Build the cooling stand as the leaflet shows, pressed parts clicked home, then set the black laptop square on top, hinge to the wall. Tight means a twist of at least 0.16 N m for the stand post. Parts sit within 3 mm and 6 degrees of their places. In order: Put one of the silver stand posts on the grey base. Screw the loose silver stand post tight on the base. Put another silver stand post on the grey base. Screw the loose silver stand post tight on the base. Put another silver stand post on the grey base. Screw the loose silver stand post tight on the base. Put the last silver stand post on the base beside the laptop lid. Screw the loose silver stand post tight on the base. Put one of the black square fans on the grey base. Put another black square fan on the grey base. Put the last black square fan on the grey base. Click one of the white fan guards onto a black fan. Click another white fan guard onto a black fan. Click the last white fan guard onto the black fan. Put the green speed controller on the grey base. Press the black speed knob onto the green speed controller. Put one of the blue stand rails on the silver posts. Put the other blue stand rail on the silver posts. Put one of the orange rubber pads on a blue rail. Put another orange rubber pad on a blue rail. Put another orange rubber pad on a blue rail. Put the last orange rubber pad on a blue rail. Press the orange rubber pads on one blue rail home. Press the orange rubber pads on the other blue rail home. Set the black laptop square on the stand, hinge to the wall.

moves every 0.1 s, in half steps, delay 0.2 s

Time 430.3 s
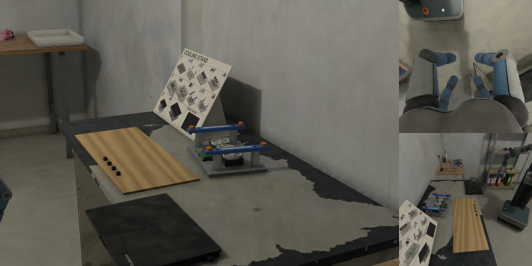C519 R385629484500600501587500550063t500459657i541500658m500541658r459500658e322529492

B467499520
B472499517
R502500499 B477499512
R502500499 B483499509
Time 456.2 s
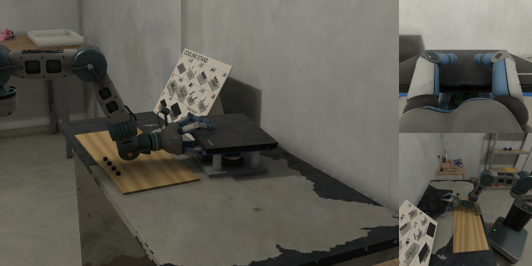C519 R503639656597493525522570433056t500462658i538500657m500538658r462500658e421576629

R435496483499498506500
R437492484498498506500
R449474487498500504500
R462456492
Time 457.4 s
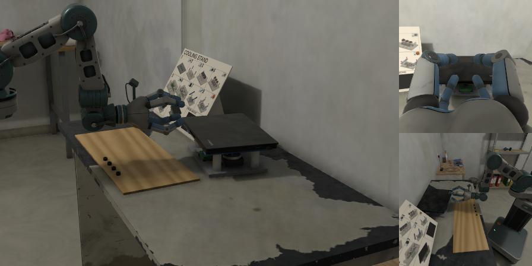C519 R482616650597500526518571432056t500462658i538500657m500538658r462500658e414546626

hold
hold
hold
hold
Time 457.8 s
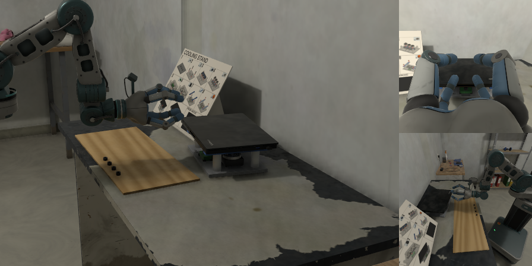C519 R481614650597500526518571432056t500462658i538500657m500538658r462500658e413544626

hold
hold
hold
hold
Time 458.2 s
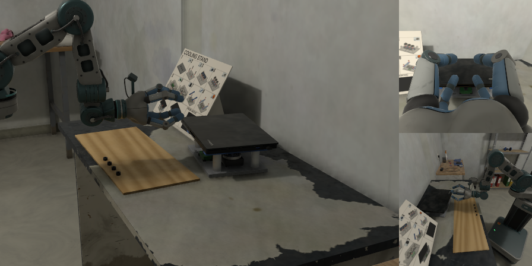C519 R481614650597499526519571432056t500462658i538500657m500538658r462500658e413544626

hold
hold
hold
hold
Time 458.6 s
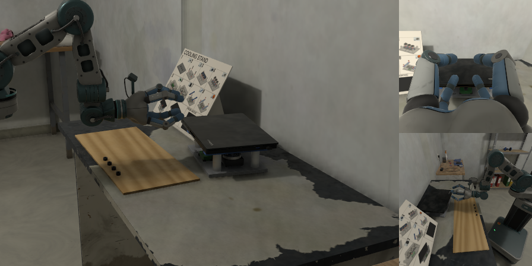C519 R481614650597499526519571432056t500462658i538500657m500538658r462500658e413544626

done
